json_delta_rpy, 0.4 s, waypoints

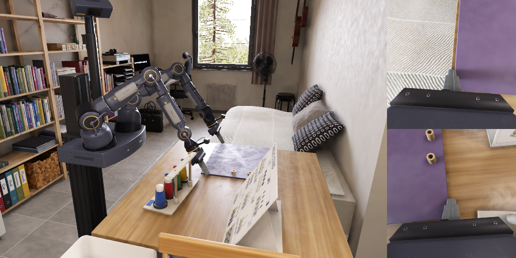R 590 -52 838, 52 -3 -85, -1 -100 3, 0. L 587 403 837, 52 4 -86, 2 -100 -3, 0. Base. Camera 866 -1249 1465, -26 91 -31, 96 28 0

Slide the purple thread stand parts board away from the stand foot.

{"right": {"position": {"x": 53.9, "y": 0.4, "z": 0.0}, "rotation": {"roll": 1.6, "pitch": -0.8, "yaw": 1.0}}, "left": {"position": {"x": 55.3, "y": -23.7, "z": -0.3}, "rotation": {"roll": -1.6, "pitch": -0.8, "yaw": -1.0}}, "base": {"forward": 0.0, "left": 0.1, "turn_left": 0.0}}
